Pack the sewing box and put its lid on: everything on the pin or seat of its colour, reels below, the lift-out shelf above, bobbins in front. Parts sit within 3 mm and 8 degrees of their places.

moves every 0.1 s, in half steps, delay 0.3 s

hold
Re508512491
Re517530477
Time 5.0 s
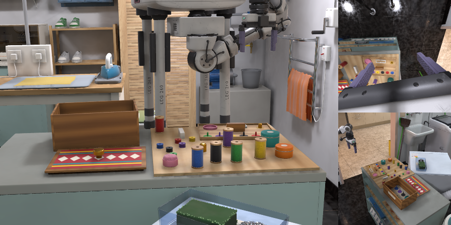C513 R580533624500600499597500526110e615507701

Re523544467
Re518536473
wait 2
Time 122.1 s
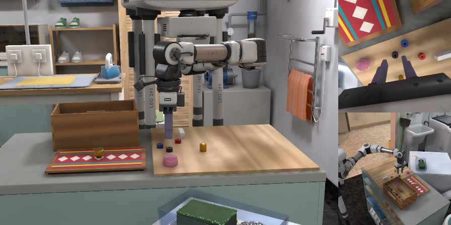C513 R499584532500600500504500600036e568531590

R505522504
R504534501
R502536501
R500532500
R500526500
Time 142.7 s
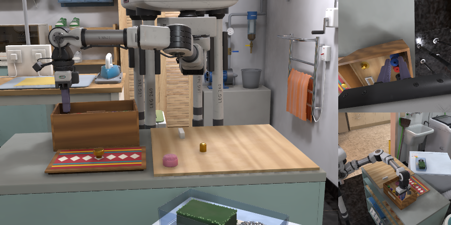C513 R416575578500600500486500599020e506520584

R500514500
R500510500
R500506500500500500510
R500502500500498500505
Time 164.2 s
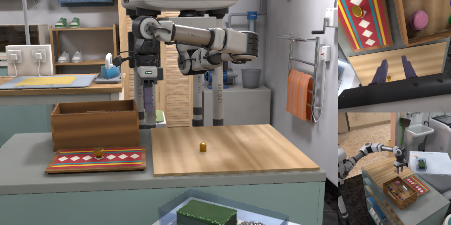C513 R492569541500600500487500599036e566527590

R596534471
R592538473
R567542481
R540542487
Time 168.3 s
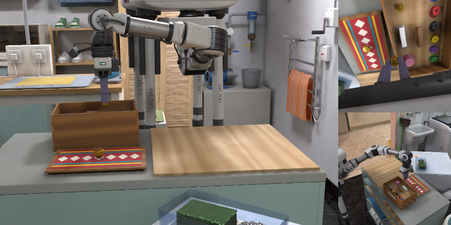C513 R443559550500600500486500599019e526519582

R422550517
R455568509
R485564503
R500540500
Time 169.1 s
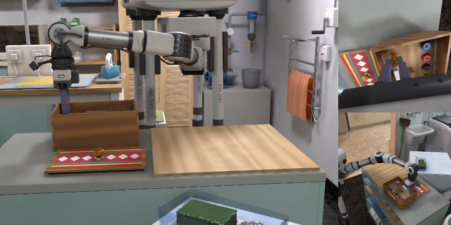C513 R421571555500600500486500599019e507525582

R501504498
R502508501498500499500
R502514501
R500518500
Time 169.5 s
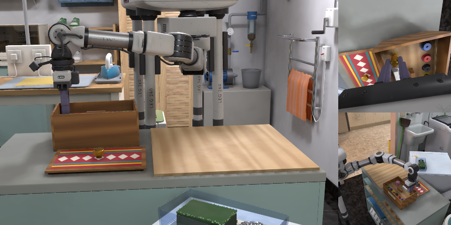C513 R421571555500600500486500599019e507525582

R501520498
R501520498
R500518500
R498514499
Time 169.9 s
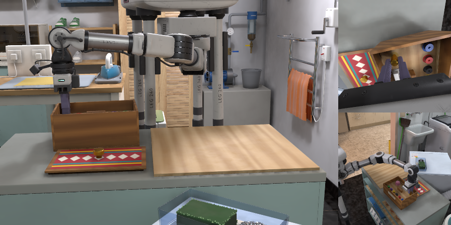C513 R421575555501600499486501599018e507527582

R500510500
R500506500500500500510
R500504500500500500505
hold
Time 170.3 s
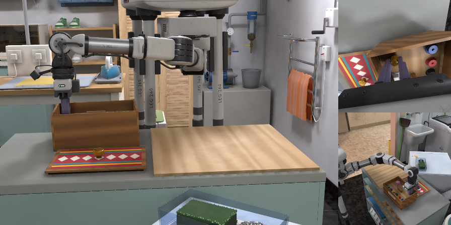C513 R421578555500600499486501599019e507528581

hold
hold
hold
hold
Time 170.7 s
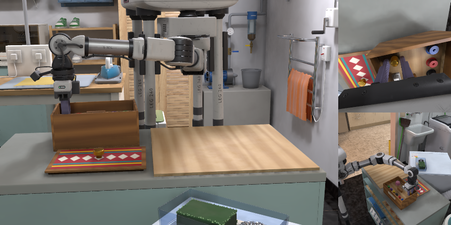C513 R421578555500600499486501599023e507528581

hold
R500470500
R503440497
R510420488
R523422473500500500522
R539442449500502500500
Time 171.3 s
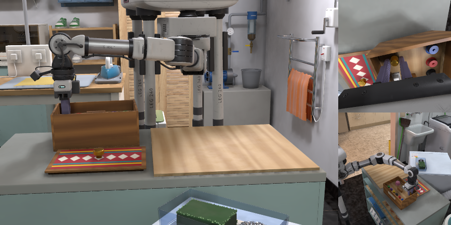C513 R421575554501600499486501599023e507525582

R554470431500506500500
R562498422500506500500
R563512420500506500500
R563522420500506500500
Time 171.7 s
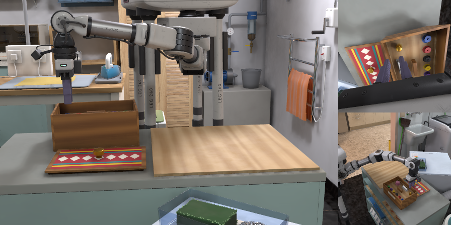C513 R429560545500600499488501599031e509520583

R562528422500506500500
R558538426500504500500
R552548434500504500500
R533552455
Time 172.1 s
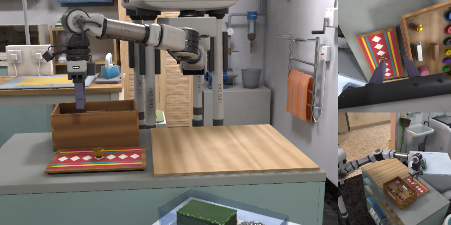C513 R442564528500600500492500600045e513523581

R517548477
R507530492
hold
hold
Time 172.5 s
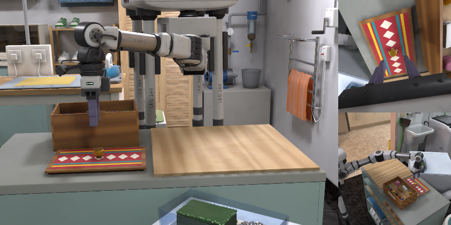C513 R450573519500600501494499600045e515529580

hold
R503516500
R507532498
R507546498
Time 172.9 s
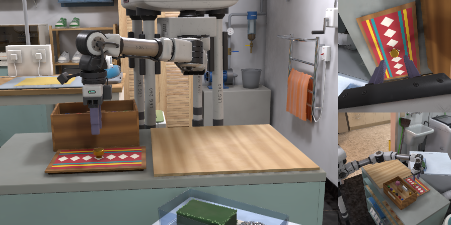C513 R450576518500600500494500600045e515529580

R503548500
R499548502
R500544500
R500536500
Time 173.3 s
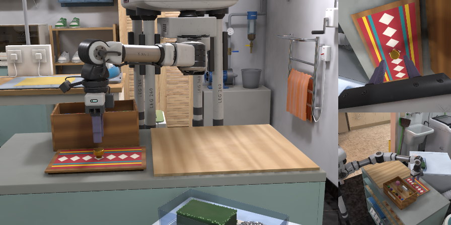C513 R451585518500600500494500600045e518533579

R500528500
R500516500
R500508500500500500460
R500506500500500500460
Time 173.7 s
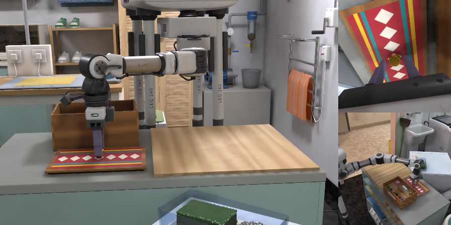C513 R451592518500600500494500600045e518537579

R500504500500500500460
R500502500500500500460
R500500500500500500470
hold
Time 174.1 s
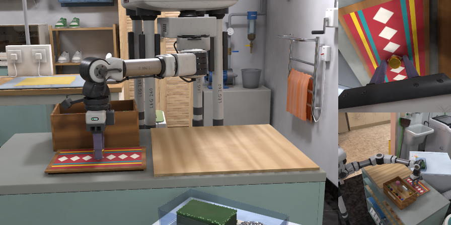C513 R451593518500600500494500600030e519538578

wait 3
R500470500
R500438500
R500406500
R500394500
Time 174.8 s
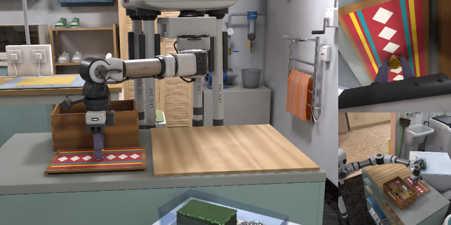C513 R451592518501600500494500600029e518537579

R499388502
R497392510
R494406534
R489420562500498500500
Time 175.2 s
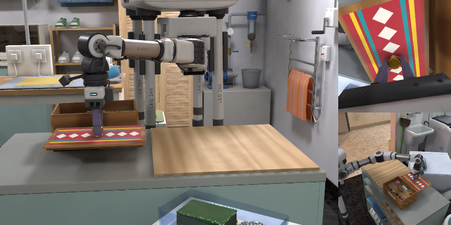C513 R451571518500600500494500600029e515527580

R486442583500496500500
R485458595500494500500e544480504
R481474602
R480482604500496500500
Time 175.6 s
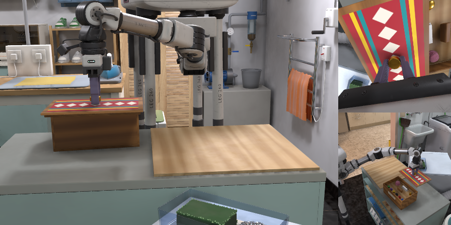C513 R449554532500600500492500600029e519518582

R480492606500494500500
R481500605503494500500
R482522598503496500500
R484542586
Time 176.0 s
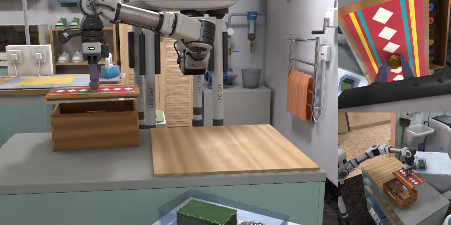C513 R444550553500600499488501599029e526515583

R490554557500498500500
R496552526
R499534507
hold
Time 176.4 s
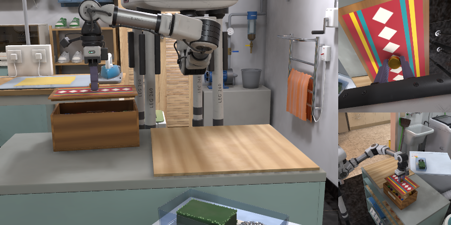C513 R441559568500600499487501599029e529516583

hold
R500498500
hold
R503500497497500497500
R505502497495500493500
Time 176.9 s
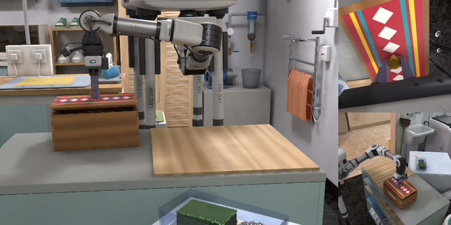C513 R441562568500600499487501599029e530518582

R505506497
R501508498497500497500
R500508500
R497502503
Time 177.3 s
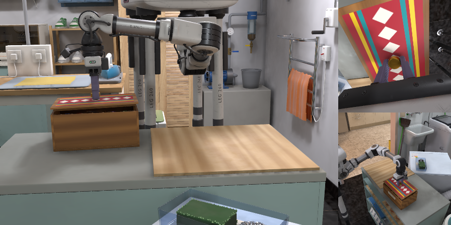C513 R442563568503600497487503599029e529518582

R496500505
R493498505
R495500503502500501500
R499500502503500503500
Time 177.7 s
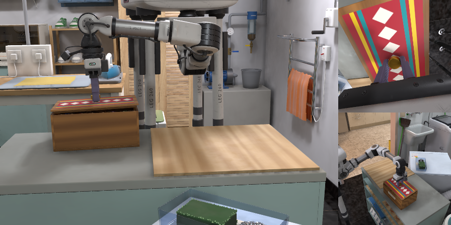C513 R442564568503600496487504599029e529518582

R500504500505500504500
R501508498505500504500
R501510498505500504500
R501508498
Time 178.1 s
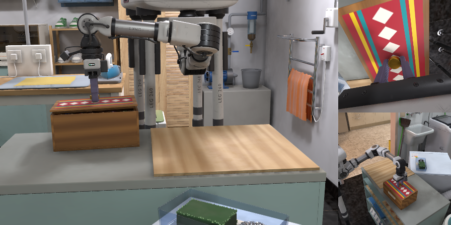C513 R441565569502600499487502599029e529519582

R500504500502500501500
R500500500
hold
hold
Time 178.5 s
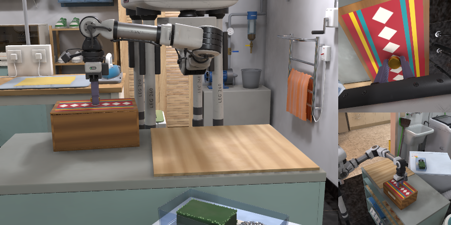C513 R441567568500600500487500599029e530521582

R500500500500500500510
hold
hold
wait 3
R500486500
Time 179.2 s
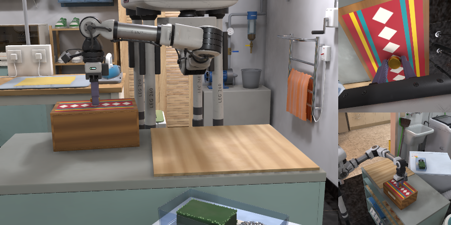C513 R441567568500600500487500599039e530521582

R500462500
R500438500
R500420500
R500412500
R500410500
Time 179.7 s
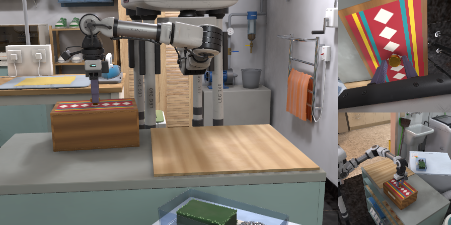C513 R441560568500600500487500599039e529518583

R499422502
R499438502
R500462500
R501482498
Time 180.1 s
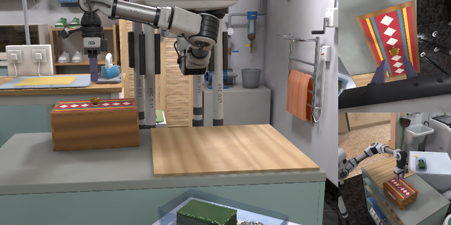C513 R441544568500600500486500599039e527509586

hold
hold
hold
hold
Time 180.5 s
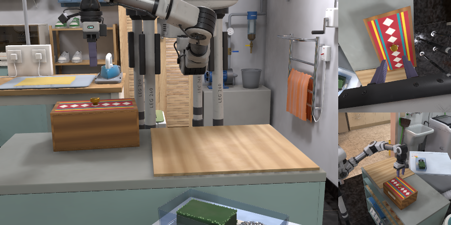C513 R442537568500600500486500599039e525507587

hold
hold
hold
hold
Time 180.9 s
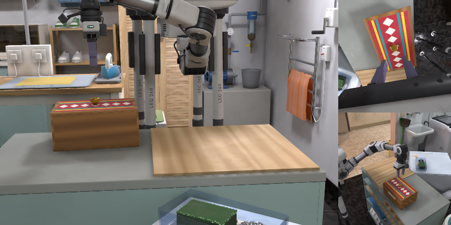C513 R442537568500600500486500599039e525507587

hold
hold
hold
hold
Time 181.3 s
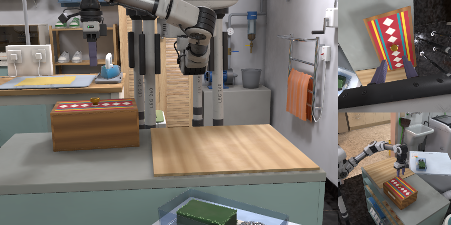C513 R442537568500600500486500599039e525507587

done
